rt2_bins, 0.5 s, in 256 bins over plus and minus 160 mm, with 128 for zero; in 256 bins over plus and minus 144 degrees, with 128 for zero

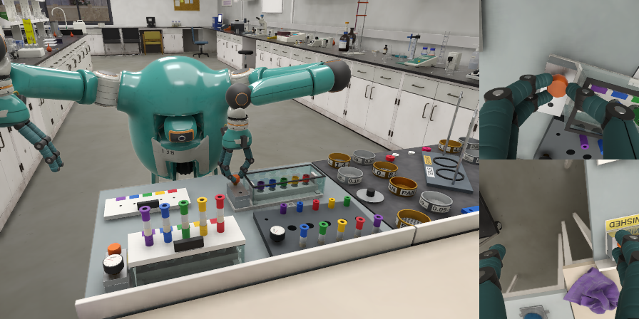R 553 -316 237, 1 0 -100, 0 100 0, 126, tips 0 -75 146, 12 74 147, -12 74 147. L 366 165 85, 2 -3 -100, -37 93 -4, 14, tips 0 16 145, 12 -15 146, -12 -15 147. Camera 1217 45 527, -90 14 -41, 15 99 1

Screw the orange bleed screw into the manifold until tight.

0 128 128 128 128 128 128 0 128 128 128 128 128 128 128 128 128 128 127 138 128 129 134 212 128 148 136 128 113 133 128 112 134
